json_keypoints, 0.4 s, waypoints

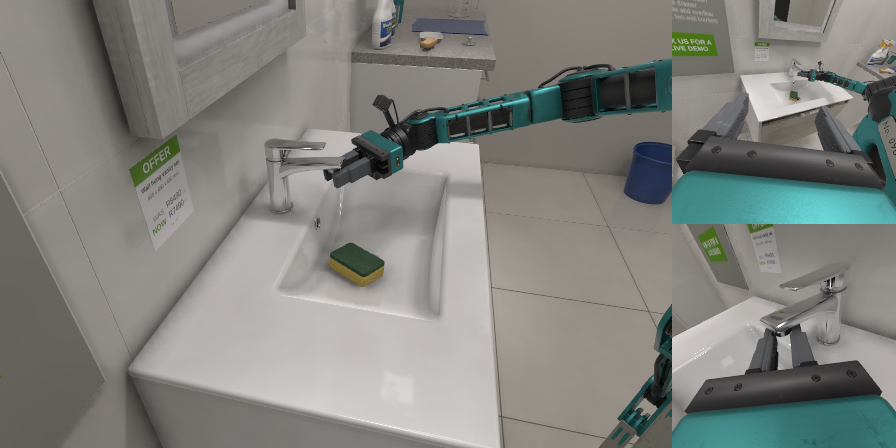R 370 -650 899, 98 3 -18, 3 -100 0, 22. L 312 64 1191, 26 -93 -26, -96 -28 1, 94. Camera 729 -57 1275, -43 -70 -57, -85 52 0
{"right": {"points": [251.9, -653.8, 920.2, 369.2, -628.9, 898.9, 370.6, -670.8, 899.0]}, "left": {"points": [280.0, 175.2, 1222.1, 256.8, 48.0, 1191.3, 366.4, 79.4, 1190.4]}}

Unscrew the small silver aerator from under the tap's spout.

{"right": {"points": [252.9, -645.9, 922.4, 371.2, -637.9, 900.9, 370.8, -658.4, 900.9]}, "left": {"points": [280.0, 175.7, 1222.0, 256.8, 48.5, 1191.3, 366.4, 79.9, 1190.3]}}
